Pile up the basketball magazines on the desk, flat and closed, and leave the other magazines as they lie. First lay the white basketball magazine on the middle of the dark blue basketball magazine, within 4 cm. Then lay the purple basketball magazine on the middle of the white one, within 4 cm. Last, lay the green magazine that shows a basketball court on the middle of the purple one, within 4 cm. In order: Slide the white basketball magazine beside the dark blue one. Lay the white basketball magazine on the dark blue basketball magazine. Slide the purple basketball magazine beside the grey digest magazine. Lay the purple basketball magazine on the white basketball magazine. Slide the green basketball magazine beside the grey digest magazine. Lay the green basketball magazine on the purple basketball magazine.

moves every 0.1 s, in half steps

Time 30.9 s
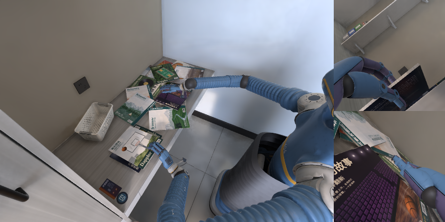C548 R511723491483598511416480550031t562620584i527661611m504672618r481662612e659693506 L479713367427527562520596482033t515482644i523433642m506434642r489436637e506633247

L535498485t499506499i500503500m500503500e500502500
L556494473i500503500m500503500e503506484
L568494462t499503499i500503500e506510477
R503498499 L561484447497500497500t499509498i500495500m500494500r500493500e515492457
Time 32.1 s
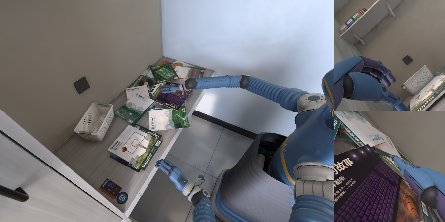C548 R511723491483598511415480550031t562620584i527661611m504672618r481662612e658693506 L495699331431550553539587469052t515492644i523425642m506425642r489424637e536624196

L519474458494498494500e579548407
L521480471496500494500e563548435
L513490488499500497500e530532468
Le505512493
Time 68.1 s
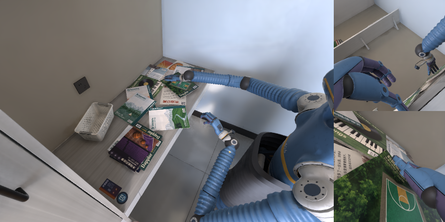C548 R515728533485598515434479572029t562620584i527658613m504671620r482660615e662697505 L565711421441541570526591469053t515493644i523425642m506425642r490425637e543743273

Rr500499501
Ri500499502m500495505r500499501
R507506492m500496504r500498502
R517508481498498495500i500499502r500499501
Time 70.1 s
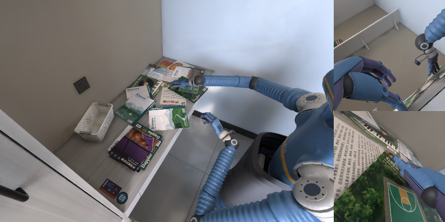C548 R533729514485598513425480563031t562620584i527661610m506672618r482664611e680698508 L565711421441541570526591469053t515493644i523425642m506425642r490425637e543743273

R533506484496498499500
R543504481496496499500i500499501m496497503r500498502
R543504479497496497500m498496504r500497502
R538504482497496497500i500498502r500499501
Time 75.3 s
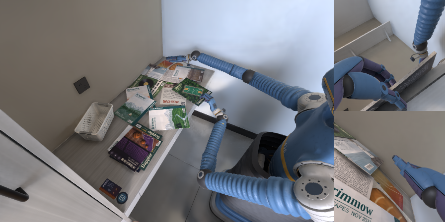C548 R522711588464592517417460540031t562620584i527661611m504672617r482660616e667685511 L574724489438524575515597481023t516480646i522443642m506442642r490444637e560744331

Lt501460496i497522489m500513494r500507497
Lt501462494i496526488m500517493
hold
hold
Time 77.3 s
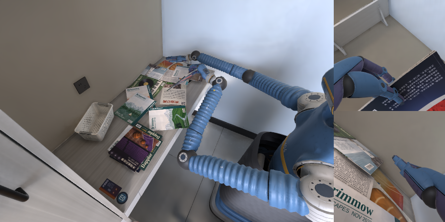C548 R522712588464592517417460540031t562620584i527661611m504672617r482660616e667685511 L543656483447556563536583457002t516472646i522455641m502455641r489452636e529699342

L426492415t505460492i494524484r501503499e461510417
L427494413501496503500e465510413
L427494413i494525483m503513492r500501500
L429496413500496500500e482526417
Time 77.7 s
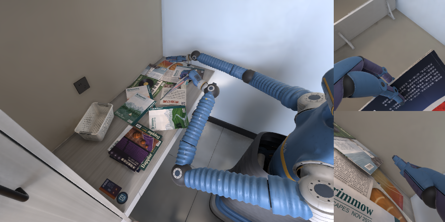C548 R522712588464592517417460540031t562620584i527661611m504672617r482660616e667685511 L527656465445556562537583458002t517473645i522455641m504456640r490453636e520701323

L426494415500496500500i494527482r500500501e484524418
L428496415502496501500i494526483m500510493r500503499e482512413
L427494413501496503500e480502406
L427494413501496503500i494527482m499511493r500502500e483498405
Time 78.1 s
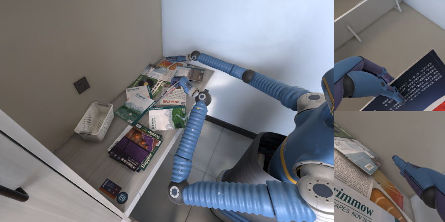C548 R522711588464592517417460540031t562620584i527661611m504672617r482660616e667685511 L511656447443556561538583459003t517473645i522455641m507456640r489454636e516704304

L427496413502496501500e486498406
L426496415500496500500t504459493i494527481e488496407
L426494415500496500500e493492406
L427492413502496501500e497490406
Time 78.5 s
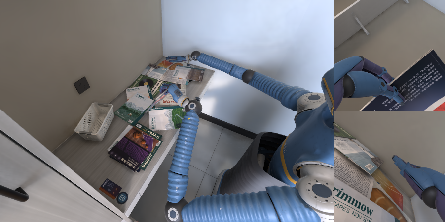C548 R522712588464592517417460540031t562620584i527661611m504672617r482660616e667685511 L495656429442556559539583460003t517473645i522456641m506456640r489454636e513702283

L429494413502496501500i494528480m499511492e499490406
L429496413e503490408
L426496415500496500500e506488411
L425494412501496503500e508482410
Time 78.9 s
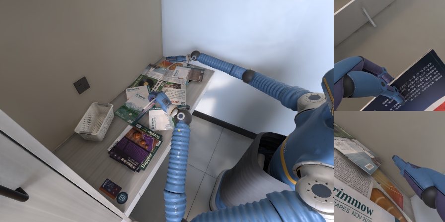C548 R522711588464592517417460540031t562620584i527661611m504672617r482660616e667685511 L479656412441556558540583461003t518474645i522456641m509456640r489455636e513699262

L427496413501496503500
L427496413502496501500
L428494415500496500500
L429494413e516476423
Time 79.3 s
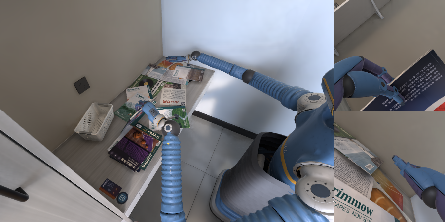C548 R522712588464592517417460540031t562620584i527661611m504672617r482660616e667685511 L463656394439556556541583462003t518474645i522456641m509456640r489455636e516695244

L429496413502496501500e518474426
L430498416502496501500
L445508434
L464518458
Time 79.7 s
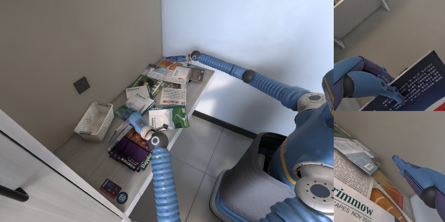C548 R522711588464592517417460540031t562620584i527661611m504672617r482660616e667685511 L450657379438556555542583463003t518474645i522456641m509456640r489455636e519690229

L484514480501498503500t505459493m496512492r501501500
hold
R503494499
hold
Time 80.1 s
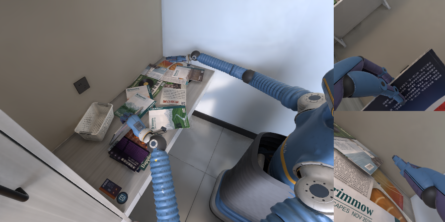C548 R522711588464592517417460540031t562620584i527661611m504672617r482660616e667685511 L448659378437556555542583463003t518474644i522456641m508456640r490455636e521691227

L503498497t506458494i494527481m497510493r500503498
L512516489503500503500t506458493i494528480m497511492r499502499
L525538483506500506500
R499494496 L536558477507500509500t504459492m498512492r500500501e539558473
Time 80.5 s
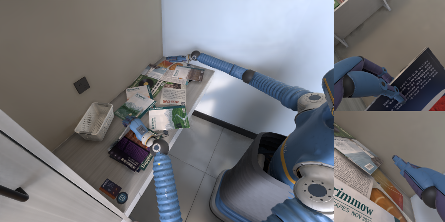C548 R522712588464592517417460540031t562620584i527661611m504672617r482660616e667685511 L452665375436553556540585465002t520473645i522455641m507457639r489457636e524695225

L542566470509500512500i494528480m498510493r500502499e550568471
L545568467511500512500
R503496499 L547572468512500513500
R501498498 L545574469514500514500m498512492r500501500
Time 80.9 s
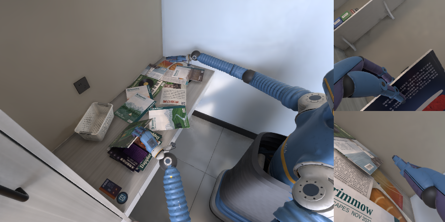C548 R522711588464592517417460540031t562620584i527661611m504672617r482660616e667685511 L462678369432541560531591472001t520471646i522455641m506456640r489456636e536711218

L540578472512500513500
L535582474512500513500e599616509
L531586477511498510500t502461492m498514491r501503499e608620523
L526590481508498507500e612618537
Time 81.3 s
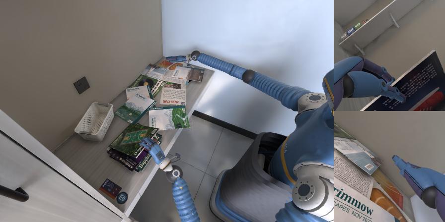C548 R522711587464592517417460540031t562620584i527661611m504672617r482660616e667685511 L470694364428528563521596480002t520472646i522454641m508454640r490455637e558736219

L518588485506500502500e611606547
L512580489503500499500m496514492
L509566493
L503542497
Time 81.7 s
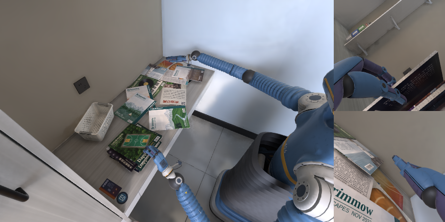C548 R522711588464592517417460540031t562620584i527661611m504672617r482660616e667685511 L472708362427524564517597483008t520475647i522453641m509452641r490453638e583758231

L499518502
Lt501456491m496517490r500505498
hold
L499504502t501465494i495524485m498514492r500504498
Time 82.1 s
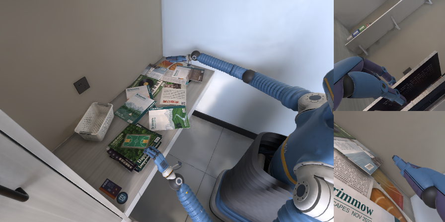C548 R522711588464592517417460540031t562620584i527661611m504672617r482660616e667685511 L472709361426523564516597484009t518476646i522452641m501452641r489453638e587761235

Lt501486500i498510496m505506497r501502499
Lt501500500i500501500m506500500r501500500
Li500501500m504499500
Lt500499500i500500499m501499500r500499500
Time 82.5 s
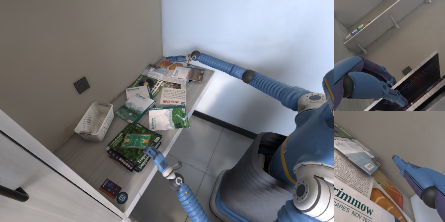C548 R522712588464592517417460540031t562620584i527661611m504672617r482660616e667685511 L472710362427525564518597483015t519479647i523450642m508450641r490451639e585759232

Lt500498500i500500499m501499499
Lt500501500i499499499m501498499r500498499
Lt498507499i500493500m501492500r500493499
L500498500499500497500t496511498i500488500m501487501r500492499
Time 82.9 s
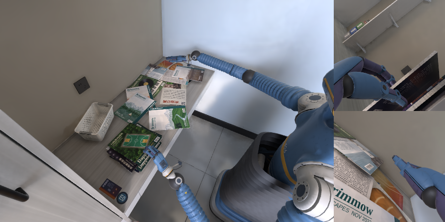C548 R522711588464592517417460540031t562620584i527661611m504672617r482660616e667685511 L472710362428527564520596482020t519479647i522445642m509444641r490446638e582757229

Lt495514497i500485500m500487501r500488499
Lt495516496i500492500m498493501r500490500
Lt495517495i500498500m499499500
L502502494t495518495m498501500
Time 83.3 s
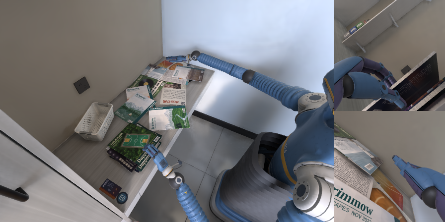C548 R522711588464592517417460540031t562620584i527661611m504672617r482660616e667685511 L472709362428527564520596482032t516482645i522435642m508435642r490435637e581756228

L521502482t496519495
L543502468t497523494i501497500m499497500r500497500e533498465
L558502455t499523494i501494500m499493500r500493500e549496451
L562502443t500527493i500491500m500491500r500490500
